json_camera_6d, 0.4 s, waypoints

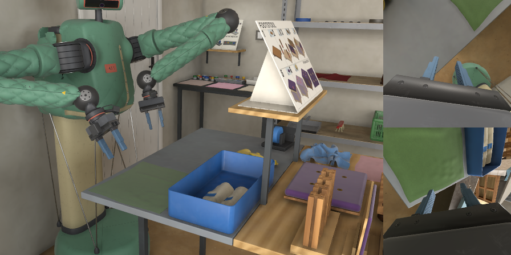R -255 80 1251, 50 86 -3, 73 -44 -53, 62. L -156 -8 1643, 22 98 -2, -98 21 -3, 42. Base. Camera 1385, 2 -96 -28
{"right": {"position": [-0.255, 0.080, 1.251], "rotation": [0.467, -0.242, 0.850, 0.728, -0.441, -0.525], "gripper": 0.062}, "left": {"position": [-0.156, -0.008, 1.643], "rotation": [0.026, -0.030, -0.999, -0.976, 0.215, -0.032], "gripper": 0.042}, "base": [0.000, 0.000, 0.000]}

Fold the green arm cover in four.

{"right": {"position": [-0.312, 0.095, 1.272], "rotation": [0.468, -0.249, 0.848, 0.692, -0.493, -0.527], "gripper": 0.066}, "left": {"position": [-0.201, 0.019, 1.605], "rotation": [-0.189, 0.046, -0.981, -0.904, 0.382, 0.192], "gripper": 0.049}, "base": [0.000, 0.000, 0.000]}
